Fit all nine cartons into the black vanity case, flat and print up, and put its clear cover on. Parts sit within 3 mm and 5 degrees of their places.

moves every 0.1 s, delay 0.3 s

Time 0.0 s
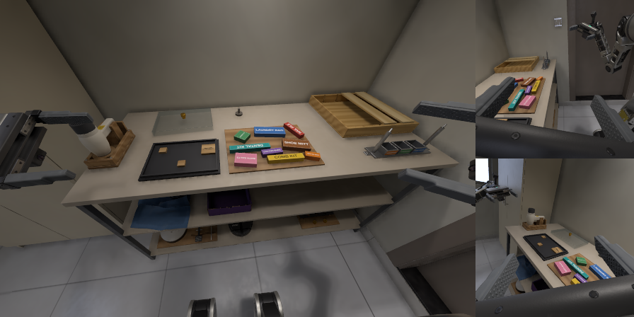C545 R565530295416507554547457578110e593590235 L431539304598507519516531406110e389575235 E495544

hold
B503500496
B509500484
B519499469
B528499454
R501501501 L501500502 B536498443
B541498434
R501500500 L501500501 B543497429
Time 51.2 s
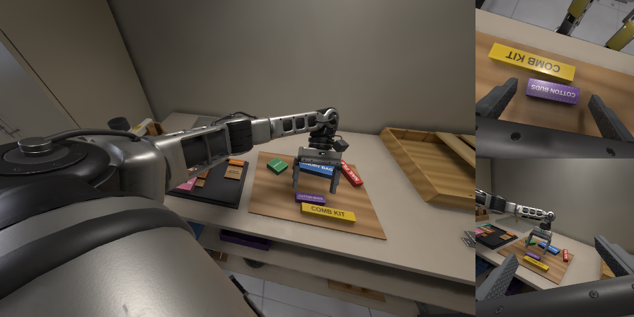C544 R594531227482507598588457519110e569590165 L560600320490579439401500516102e498551326 E542544

hold
L500502500
hold
hold
L500500500500500500483
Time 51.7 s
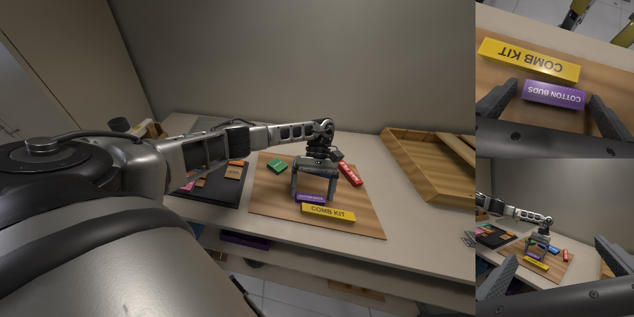C544 R594531227482507598588457519110e569590165 L559606318491579439401501515102e498554325 E542544

hold
hold
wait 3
L500484500
L498468501
L489463505
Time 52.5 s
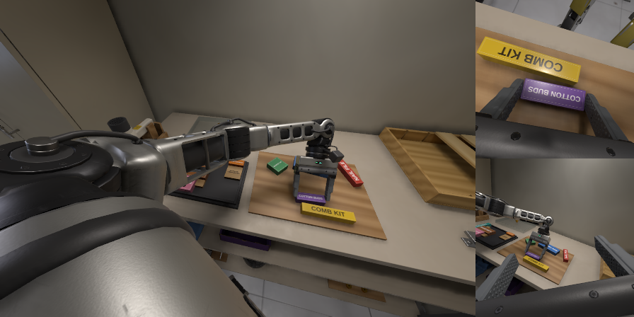C544 R594531227482507598588457519110e569590165 L559606318491579439401501515087e498554325 E542544

L478469510500501500500e477486518
L466479515e467483522
L457488518e459488520
L452495520500501500500e455492516
L451498521e457490513
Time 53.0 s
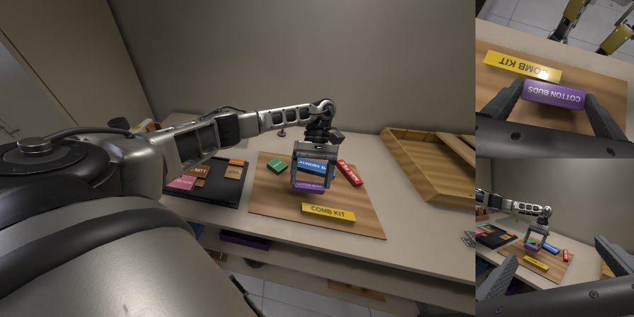C544 R594531227482507598588457519110e569590165 L551591322490579440401501516087e487548333 E542544

L452499521499501500500e459491509
L452500521499501501500
L452501520
L452500520500501500500
L451500521500502500500
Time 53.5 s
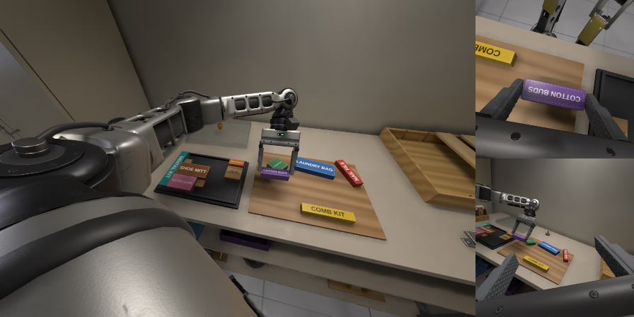C544 R594531227482507598588457519110e569590165 L528589332490579439402501518087e468544339 E542544

L452500521
L452500521
L452500521500501500500
L451500521500502500500
L452501520
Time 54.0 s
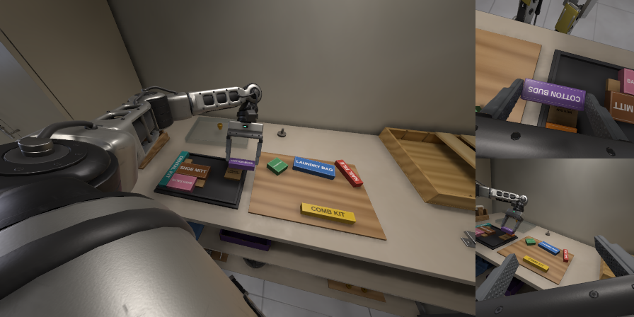C544 R594531227482507598588457519110e569590165 L502589343489579439402501519087e448542339 E542544

L453502520
L455505519500501501500
L463511516
L473517512500501500500
L484519507
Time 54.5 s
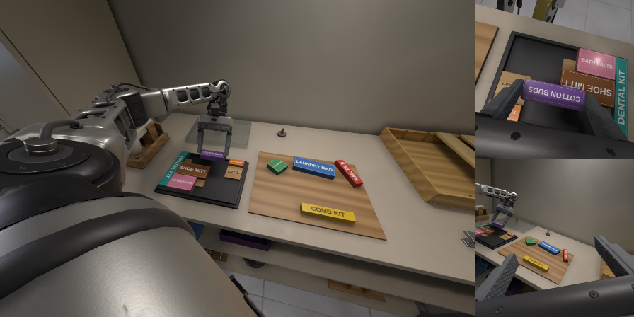C544 R594531227482507598588457519110e569590165 L476590354488579440402501521087e434538336 E542544

L492517503
L498510501
hold
L501500500
hold
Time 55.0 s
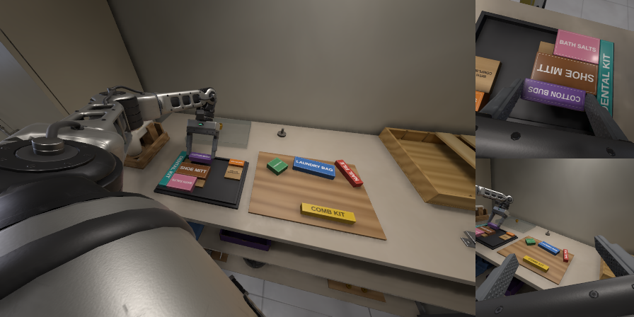C544 R594531227482507598588457519110e569590165 L465598358487579439403501522087e432540334 E542544

L500500500
L499501500501500500500
L498501500501499501500
L498502499
L499504499
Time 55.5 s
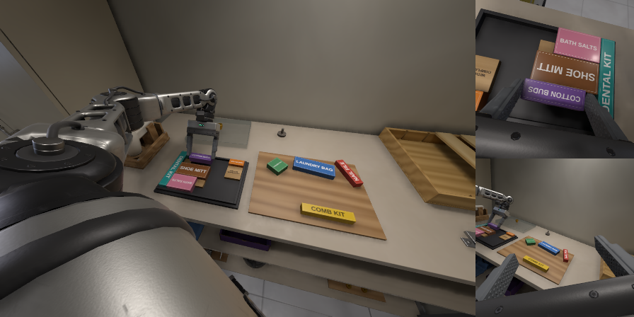C544 R594531227482507598588457519110e569590165 L465599359487579440403501522087e432540334 E542544

L500506500
L501508500
L501509500
L501508500
L500507499
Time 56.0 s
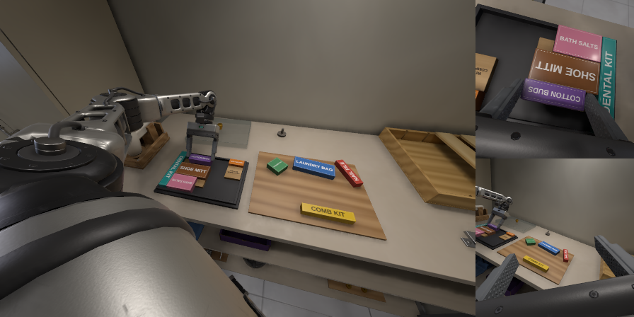C544 R594531227482507598588457519110e569590165 L465601358487579440402500521087e432540334 E542544

L499507499
L499506499
L500504500
L500502500
hold
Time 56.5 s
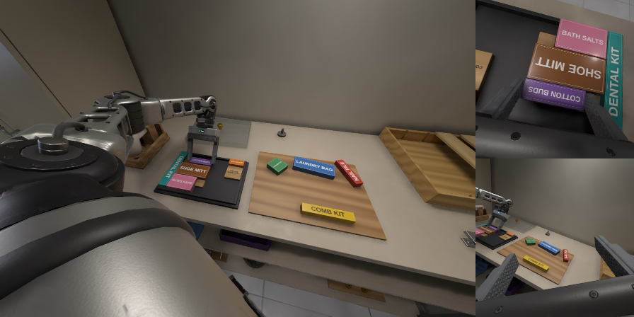C544 R594531227482507598588457519110e569590165 L465605358487579440402500522087e433542334 E542544

hold
L500501500500500500512
hold
hold
hold
L500495500
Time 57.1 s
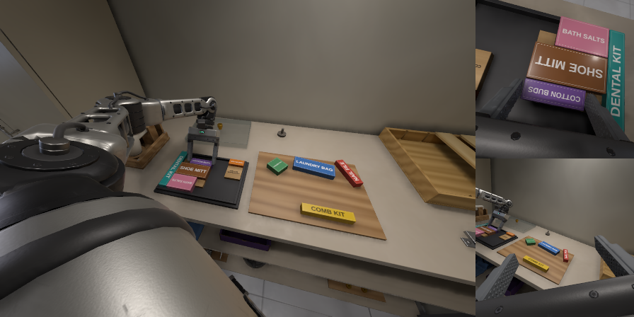C544 R594531227482507598588457519110e569590165 L465606358487579440402500521099e433542334 E542544

L500488500
L500484500
L500486500
L500490500
hold
hold
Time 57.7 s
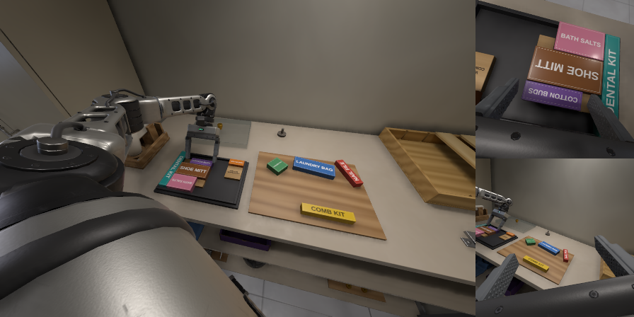C544 R594531227482507598588457519110e569590165 L465602358487579440402500522099e432541334 E542544

hold
hold
L504490500500498500474
L511481499500495500500
L525479497499490500500
L540483496498485500500e512496506
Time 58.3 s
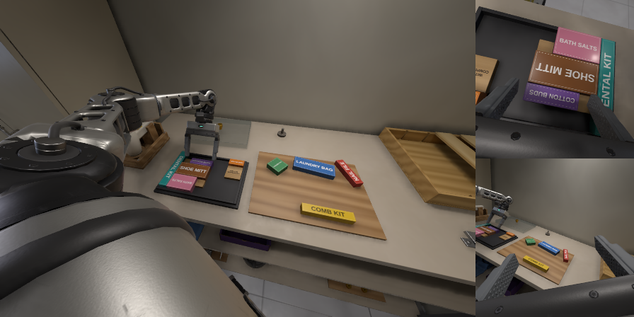C544 R594531227482507598588457519110e569590165 L465599358487579440402500522099e431540334 E542544

L550490495498483500500e517500507
L554496495498481500500
L555500495498481500500
L556502495498481499500
L556503495498481499500
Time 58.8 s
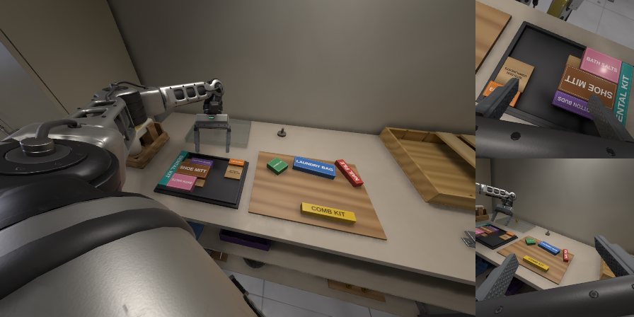C544 R594531227482507598588457519110e569590165 L481590356499578438400500501087e435538336 E542544

L556503496498480499500
L556502496498480499500
L555502496498481499500
L555502496498481499500
L555503496499481499500
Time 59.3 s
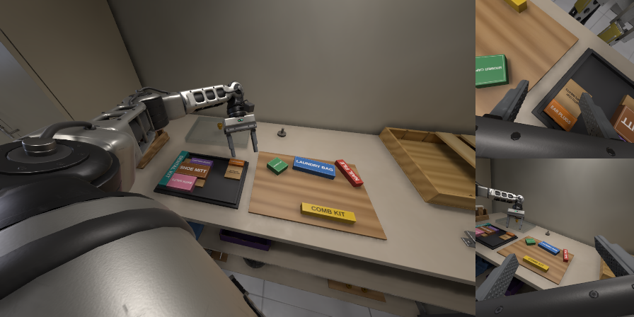C544 R594531227482507598588457519110e570590165 L511591354522575438406500466073e447542338 E542544

L555503497499481499500
L555502497499481498500
L555502497499481498500
L555502498499481498500
L555502498499481498500
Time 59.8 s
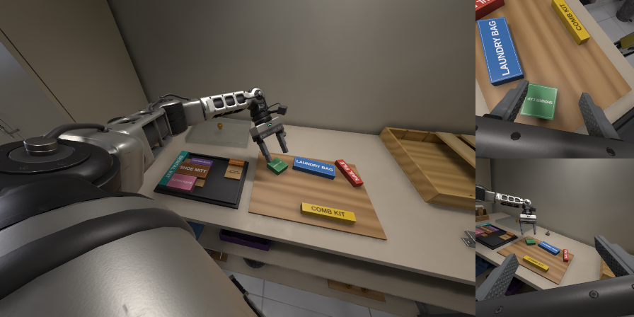C544 R594531227482507598588457519110e570590165 L540592351543573447423499436073e458546339 E542544

L553503498500481498500
L548503498500483499500
L541502499500486499500
L531501500500491499500
L521501500500495499500
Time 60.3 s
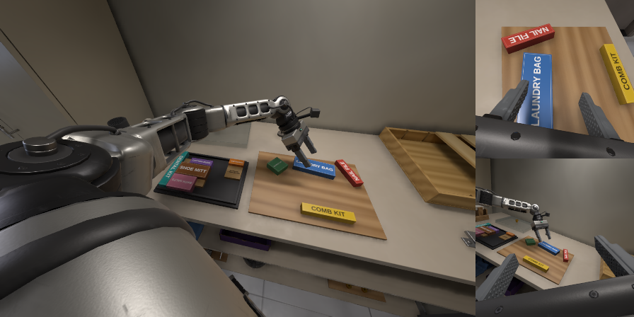C544 R594531227482507598588457519110e569590165 L572594350563570466452500412073e475549336 E542544

L510500500
L503500500
hold
hold
L505505498
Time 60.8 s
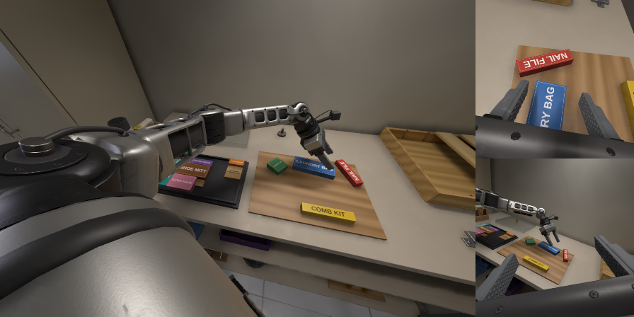C544 R594531227482507598588457519110e569590165 L584594349567569473463499407073e482550334 E542544

L509509497
L512514495
L513516496
L510517497501500501500
L506516498
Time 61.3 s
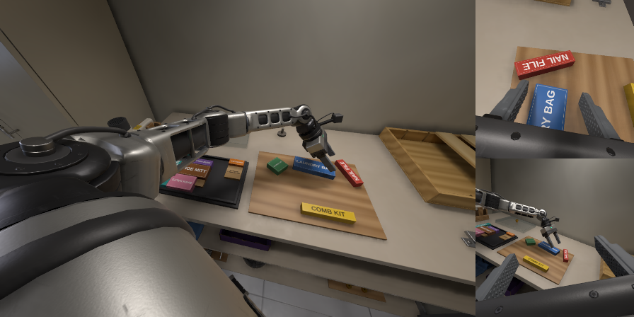C544 R594531227482507598588457519110e569590165 L587597348567569473463500407073e484550333 E542544

L502514499500499500500
L501510500
L500505501
hold
hold
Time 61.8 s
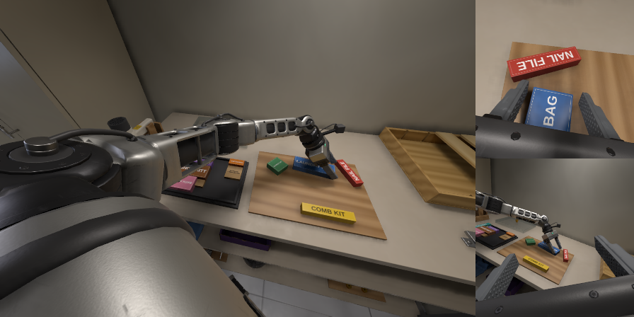C544 R594531227482507598588457519110e569590165 L591605347567570474464500407073e491553329 E542544

hold
L500500500500500500483
hold
hold
L500500500500500500497
hold
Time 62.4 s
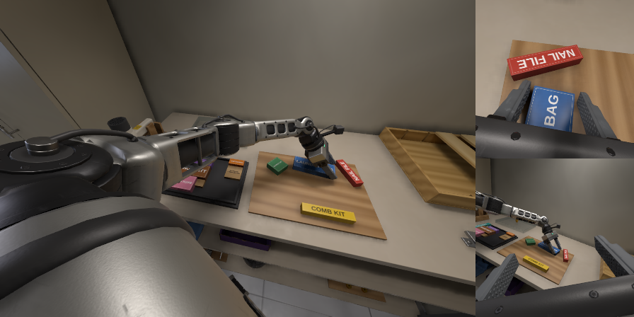C544 R594531227482507598588457519110e569590165 L591606347567570474464500407058e491554329 E542544

hold
L500484500
L498469500500501500500
L488463498501505500500
L476469495500510500500e477485514
L464478493500515500500
L455488492500518500500
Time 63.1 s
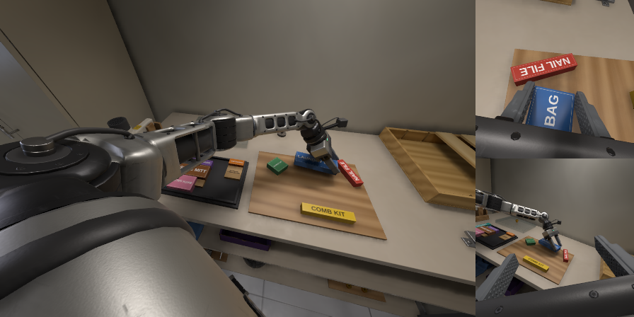C544 R594531227482507598588457519110e569590165 L590597347567569473462500407057e489551331 E542544

L450494491500519500500
L448497491500519500500
L448500490499519500500
L448501490499519500500
L448500491499519500500
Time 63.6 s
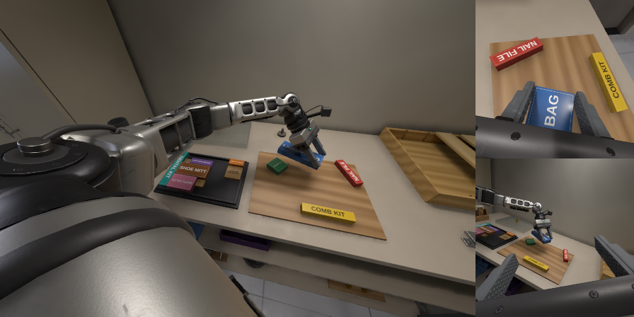C544 R594531227482507598588457519110e569590165 L568589343556570456438501422057e474547337 E542544

L448500491500519500500
L448501491500519500500
L447501492500519500500
L447500492499519500500
L447500492499519500500
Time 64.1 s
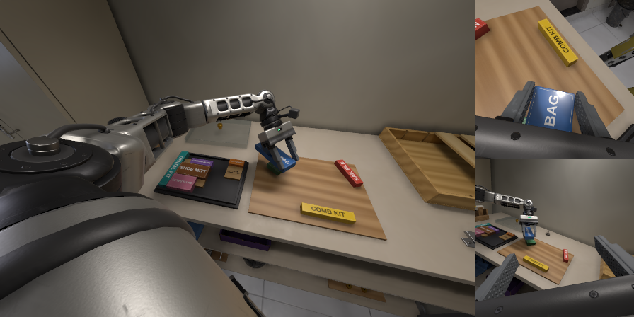C544 R594531227482507598588457519110e569590165 L541589338538570440415501447057e457547338 E542544

L448500492500519501500
L448500493500519501500
L447501493500519500500
L447501493499518500500
L448502494500518500500
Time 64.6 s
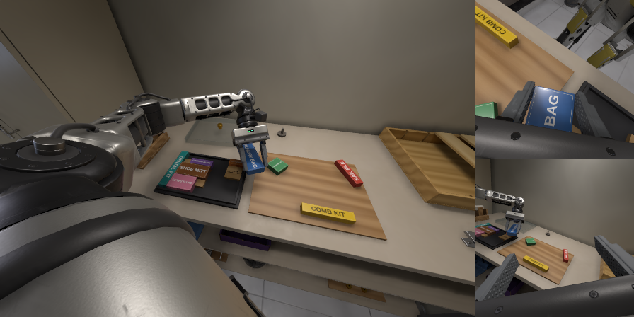C544 R594531227482507598588457519110e569590165 L513589334516570430402500478057e443545337 E542544

L450505494500518500500
L458511495500516501500
L467517496500513501500
L481519498500508500500e497499499
L491516499500504500500
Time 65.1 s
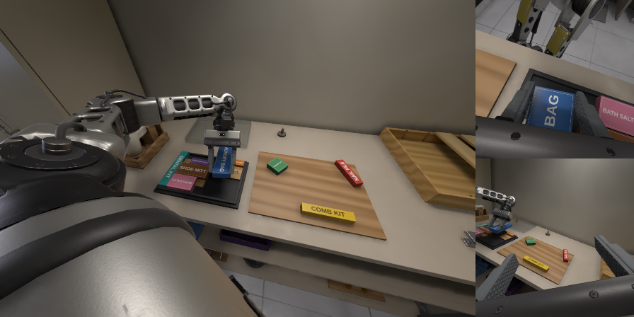C544 R594531227482507598588457519110e569590165 L484591331490570429401500514057e429541333 E542544

L498509500
L500504500
hold
hold
L500502500
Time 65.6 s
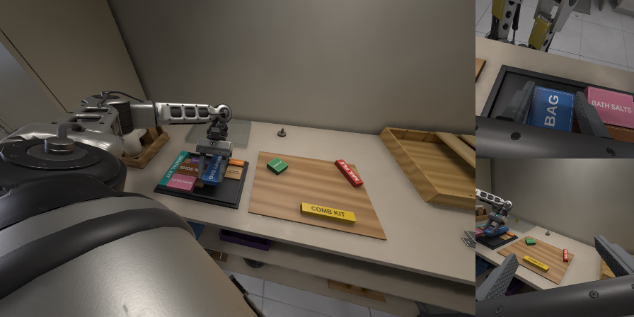C544 R594531227482507598588457519110e569590165 L478598330485570430402500522057e427541332 E542544

L500504500500500501500
L500507500
L500508500
L499508500
L499508500
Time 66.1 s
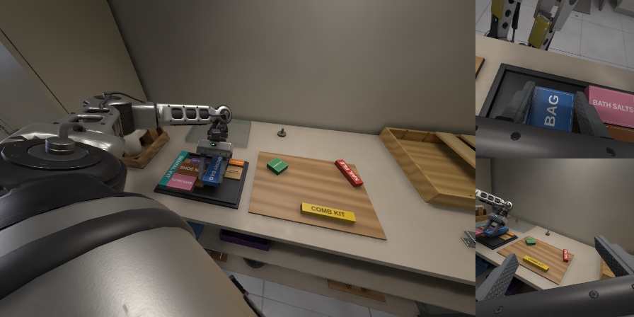C544 R594531227482507598588457519110e569590165 L478599330484569430402499522057e428541332 E542544

L500508500
L500507500
L500506500
L500504500
hold
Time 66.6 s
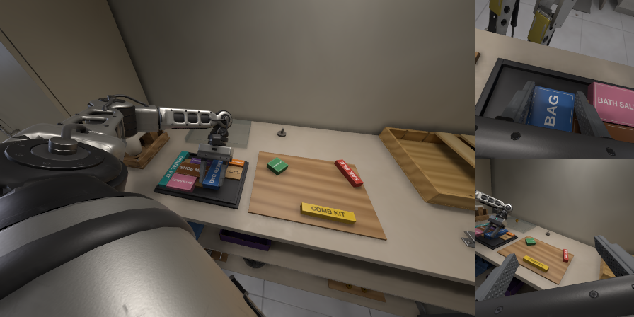C544 R594531227482507598588457519110e569590165 L478604330484569430402499522057e429543332 E542544

hold
hold
L500500500500500500515
hold
hold
hold
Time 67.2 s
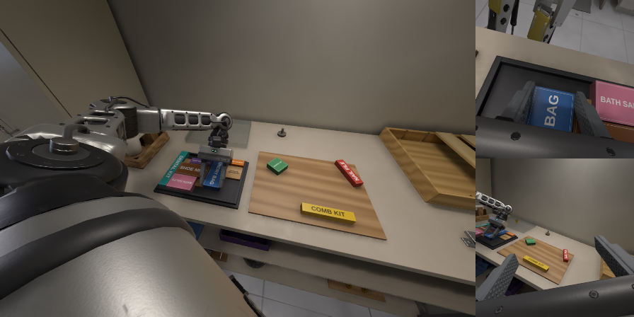C544 R594531227482507598588457519110e569590165 L478605330484569430402499522057e429543332 E542544

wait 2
L500487500
L502473501
L510468504499495500500
L521471508498489500500
L531480512498485500500
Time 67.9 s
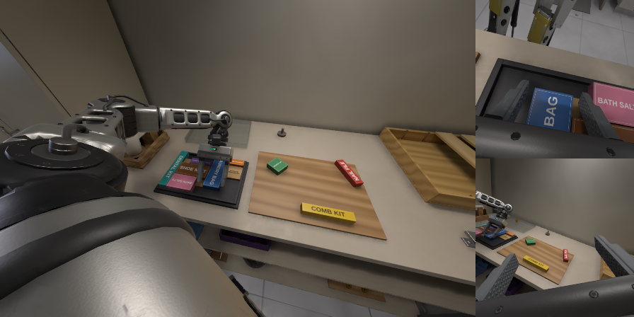C544 R594531227482507598588457519110e569590165 L478600330484569430402499522072e428542332 E542544

L539490515498483500500
L542497517498482500500
L543501517498482500500
L542503517498482500500
L543504517498482499500
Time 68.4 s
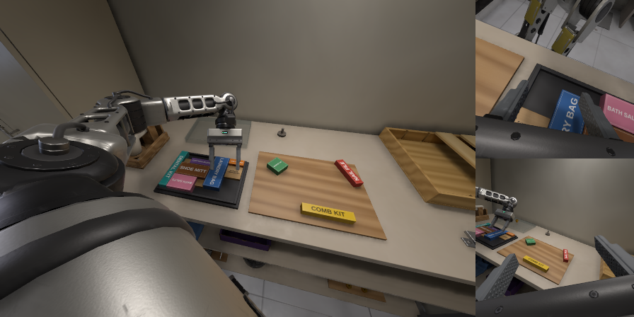C544 R594531227482507598588457519110e569590165 L495591337503567426400500495072e436543335 E542544

L543504518498482499500
L543504518498482499500e523503503
L542503518499481499500
L541503519499482499500
L539504518499483499500
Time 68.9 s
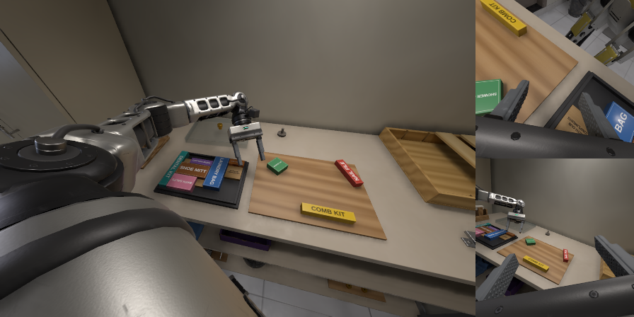C544 R594531227482507598588457519110e569590165 L518592346528563428407499463072e450547338 E542544

L535504516499485499500
L527503512500490499500
L519501508
L510501504500499500500
hold
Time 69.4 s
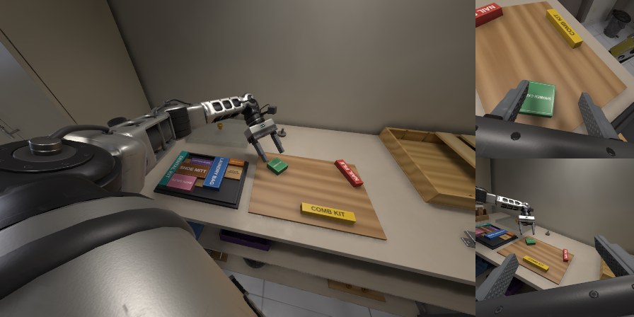C544 R594531227482507598588457519110e569590165 L537594355548562438421500439072e461549338 E542544

hold
hold
L500500500
hold
L502502498
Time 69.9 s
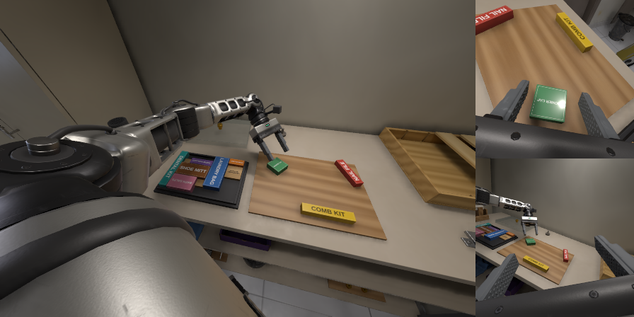C544 R594531227482507598588457519110e569590165 L540594356549562438422500438072e464549338 E542544

L505506495
L507511491500499499500
L508514490
L507516491
L506517493
L503515496
L501512499
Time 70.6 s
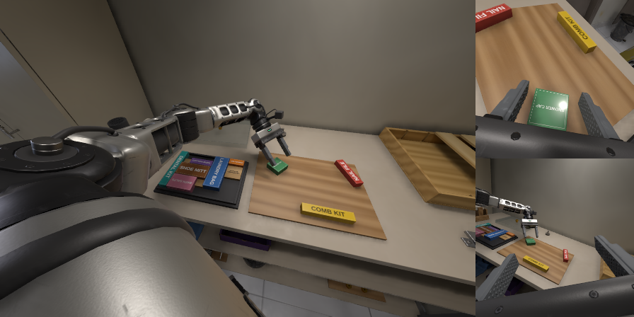C544 R594531227482507598588457519110e569590165 L542598353550561439422500437072e464551337 E542544

L500507501
L500503500
hold
hold
hold
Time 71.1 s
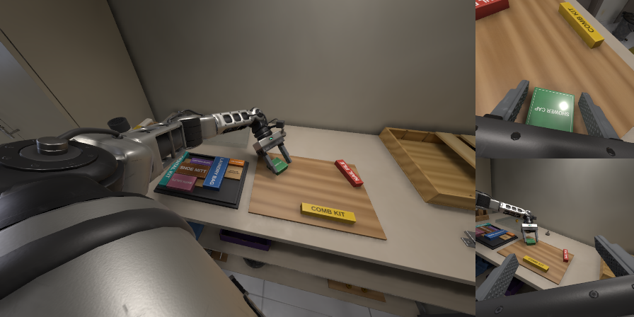C544 R594531227482507598588457519110e569590165 L544605351550561438422500437072e466554336 E542544

L500500500500500500484
hold
hold
L500500500500500500497
hold
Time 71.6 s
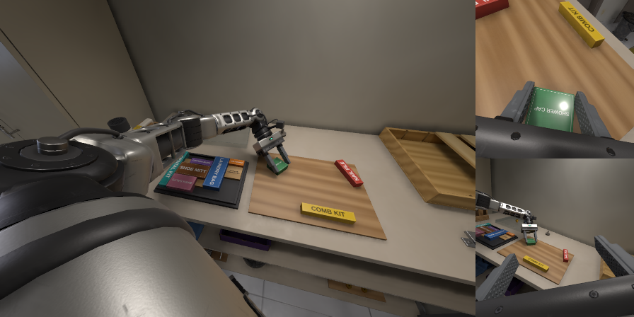C544 R594531227482507598588457519110e569590165 L544605351550561439422500437058e466554336 E542544

hold
L500484500
L498469500500499500500
L489463496501494500500
L478469490500489500500
L465478484499484500500
L457487481499481500500
L453495478500481500500
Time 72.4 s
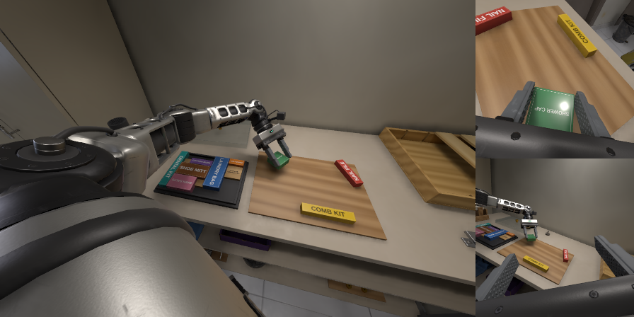C544 R594531227482507598588457519110e569590165 L542595350552562441424501435057e458551337 E542544

L453498477500481499500
L453500477499481499500
L454502478499482500500
L460509482500483500500
L469516486500486500500
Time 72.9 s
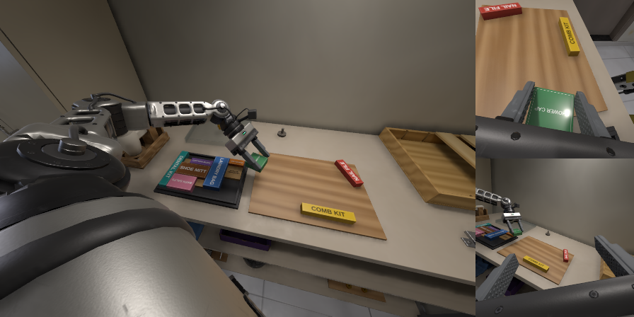C544 R594531227482507598588457519110e569590165 L518589339570561464454501411057e414534325 E542544

L480519492500491500500
L490518496500496500500
L497512499
L500505500499500500500
hold
